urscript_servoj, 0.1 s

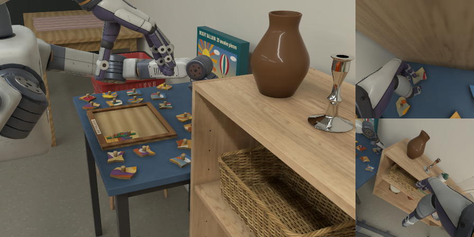R joints 51 132 -3 129 131 -75 27, 278 -333 419, 0 0 -100, 100 0 0, 96, tips 15 -12 123, 21 106 124, 4 106 125, -13 107 122, -28 104 102. L joints 68 18 -65 71 64 -63 2, 670 8 70, -1 0 -100, -71 71 1, 14, tips 15 -26 124, 15 -68 125, 7 -44 74, -10 -40 66, -22 -39 59. Torso joints 599. Camera 108 -967 624, 34 84 -42, 93 -37 0
servoj([0.8947, 2.3125, -0.0538, 2.2593, 2.2907, -1.3130, 0.4716]) # right
rq_move(0) # right
set_thumb([0.015, -0.012, 0.123]) # right
set_index([0.021, 0.106, 0.124]) # right
set_middle([0.004, 0.106, 0.125]) # right
set_ring([-0.013, 0.107, 0.122]) # right
set_little([-0.028, 0.104, 0.102]) # right
servoj([1.1874, 0.3116, -1.1333, 1.2435, 1.1117, -1.0924, 0.0332]) # left
rq_move(217) # left
set_thumb([0.015, -0.026, 0.124]) # left
set_index([0.015, -0.068, 0.125]) # left
set_middle([0.007, -0.044, 0.074]) # left
set_ring([-0.010, -0.040, 0.066]) # left
set_little([-0.022, -0.039, 0.059]) # left
set_torso([0.599])

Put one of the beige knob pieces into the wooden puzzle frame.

servoj([0.8965, 2.3127, -0.0529, 2.2599, 2.2931, -1.3133, 0.4728]) # right
servoj([1.2066, 0.1796, -1.1345, 1.0009, 1.1204, -1.0260, -0.0792]) # left
rq_move(218) # left
set_index([0.015, -0.067, 0.125]) # left
set_middle([0.007, -0.044, 0.073]) # left
set_ring([-0.010, -0.040, 0.065]) # left
set_little([-0.021, -0.039, 0.060]) # left
